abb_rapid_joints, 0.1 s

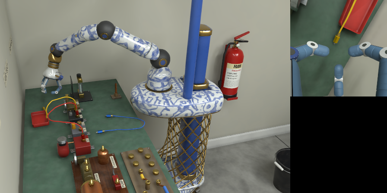R joints -2 54 -29 74 -124 -54 128, 688 -84 921, 31 26 -92, 94 4 33, 38, tips 0 -27 133, 23 14 133, -23 14 132. Torso joints 559. Base. Camera 505 1517 1750, -21 -85 -48, -97 22 2
MoveAbsJ [-1.8,54.0,-29.3,74.1,-124.4,-54.4,128.1], vmax, fine, tool0;
g_MoveTo 38.3;
Set_thumb [0.0,-27.2,132.7];
Set_index [23.3,13.9,132.8];
Set_middle [-23.5,13.8,132.3];
Set_torso [558.6];
Set_base [0.0,0.0,0.0];

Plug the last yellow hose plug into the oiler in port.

MoveAbsJ [2.6,60.4,-27.0,64.7,-124.2,-59.9,125.1], vmax, fine, tool0;
Set_thumb [0.0,-27.5,132.8];
Set_index [23.3,14.0,132.7];
Set_middle [-23.5,13.9,132.3];
Set_base [0.1,0.0,0.0];
